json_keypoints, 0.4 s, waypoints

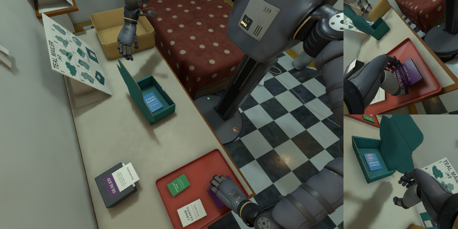R 529 -303 966, 0 0 -100, 79 61 0, 44, tips 15 18 124, 21 76 125, 4 76 125, -13 77 121, -27 78 110. L 504 434 835, 0 0 -100, 3 100 0, 70, tips 15 -4 124, 21 -89 125, 4 -89 125, -12 -90 122, -27 -86 109. Camera 714 338 1513, -27 -39 -88, -85 52 3
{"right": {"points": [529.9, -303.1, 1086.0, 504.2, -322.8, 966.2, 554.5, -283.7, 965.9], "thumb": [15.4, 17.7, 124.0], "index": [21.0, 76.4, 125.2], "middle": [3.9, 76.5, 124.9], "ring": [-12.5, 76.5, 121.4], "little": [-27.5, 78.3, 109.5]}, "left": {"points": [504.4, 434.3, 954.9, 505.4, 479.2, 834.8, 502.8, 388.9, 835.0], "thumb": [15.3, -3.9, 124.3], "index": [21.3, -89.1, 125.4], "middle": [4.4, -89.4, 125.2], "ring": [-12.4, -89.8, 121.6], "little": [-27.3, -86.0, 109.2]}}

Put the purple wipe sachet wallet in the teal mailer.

{"right": {"points": [529.1, -303.9, 1086.5, 503.5, -323.5, 966.6, 553.9, -284.3, 966.4], "thumb": [15.5, 17.6, 123.8], "middle": [3.9, 76.0, 124.8], "ring": [-12.5, 76.0, 121.5], "little": [-27.5, 78.1, 109.5]}, "left": {"points": [508.7, 341.0, 1006.4, 500.6, 378.1, 886.4, 516.6, 304.0, 886.3], "thumb": [15.9, -19.8, 123.9], "index": [21.2, -80.8, 125.4], "middle": [4.5, -85.0, 124.9], "ring": [-12.3, -88.2, 121.7], "little": [-27.3, -86.1, 109.2]}}
